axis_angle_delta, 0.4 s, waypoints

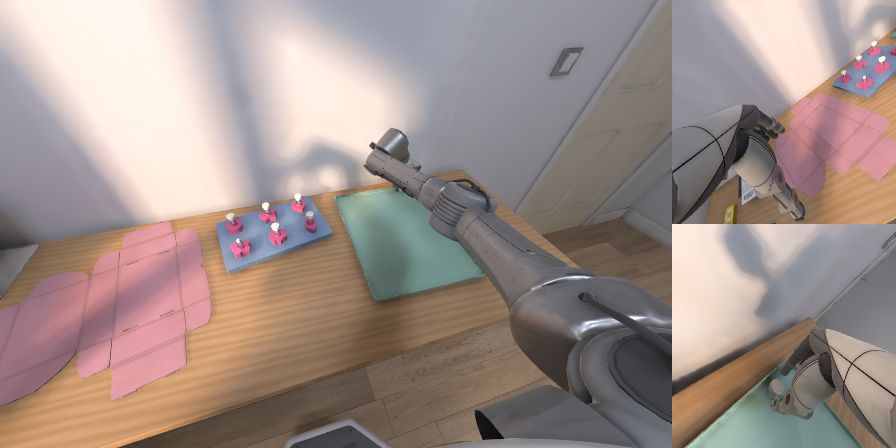R 824 -463 35, 0 0 -100, 35 -94 0, 20, tips 14 25 134, 16 75 135, 7 47 80, -11 43 71. L 380 500 325, 0 0 -100, -100 0 0, 104, tips 9 10 133, 25 -112 135, 7 -113 135, -11 -113 131. Base. Head -15 44. Camera 133 -20 595, 69 -18 -70, -26 -97 0

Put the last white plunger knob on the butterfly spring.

right position: 0.0 -0.1 -1.5; rotation: -0.68 -0.57 -0.46 0.1; gripper: 1.2; thumb: 0.0 0.6 0.0; index: 0.0 -0.7 0.0; middle: 0.0 -0.1 0.0; ring: 0.0 0.0 0.0
left position: 0.0 0.0 0.0; rotation: -0.16 0.99 -0.07 0.1
base: 0.0 0.0 0.0
